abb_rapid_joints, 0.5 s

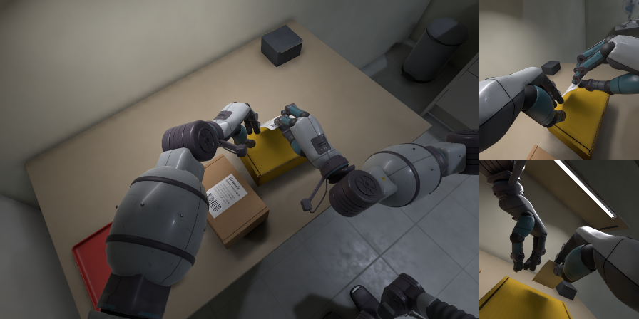R joints 57 23 -66 122 -49 -87 72, 680 21 188, 81 -12 -57, 57 -11 82, 0, tips 22 50 152, 30 66 154, 6 68 154. L joints 98 52 -86 99 107 -39 -10, 721 93 150, -16 -35 -92, -66 74 -17, 17, tips 21 -40 153, 30 -77 155, 6 -77 154. Torso joints 469. Base. Camera 413 335 776, 38 -24 -89, -61 -79 -4
T_ROB_R: MoveAbsJ [57.1,23.5,-66.4,121.7,-49.1,-87.0,71.7], vmax, fine, tool0;
T_ROB_R: g_MoveTo 0.0;
T_ROB_R: Set_thumb [21.6,50.2,152.2];
T_ROB_R: Set_index [30.0,65.5,154.2];
T_ROB_R: Set_middle [6.1,67.7,153.8];
T_ROB_L: MoveAbsJ [98.2,52.1,-85.6,99.2,107.1,-38.6,-10.3], vmax, fine, tool0;
T_ROB_L: g_MoveTo 16.8;
T_ROB_L: Set_thumb [21.0,-39.6,153.0];
T_ROB_L: Set_index [29.7,-77.0,154.7];
T_ROB_L: Set_middle [6.2,-76.6,154.3];
Set_torso [468.6];
Set_base [0.0,0.0,0.0];

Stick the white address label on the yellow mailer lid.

T_ROB_R: MoveAbsJ [53.6,24.3,-70.3,118.1,-57.2,-85.6,78.2], vmax, fine, tool0;
T_ROB_R: g_MoveTo 0.4;
T_ROB_R: Set_thumb [22.6,60.4,148.4];
T_ROB_R: Set_index [29.2,57.0,150.8];
T_ROB_R: Set_middle [6.6,63.9,151.9];
T_ROB_L: MoveAbsJ [97.9,50.4,-86.1,98.3,106.1,-37.8,-9.5], vmax, fine, tool0;
T_ROB_L: Set_thumb [20.8,-39.3,153.0];
T_ROB_L: Set_index [29.7,-76.8,154.1];
T_ROB_L: Set_middle [6.0,-76.9,154.6];
Set_base [0.1,0.0,0.0];
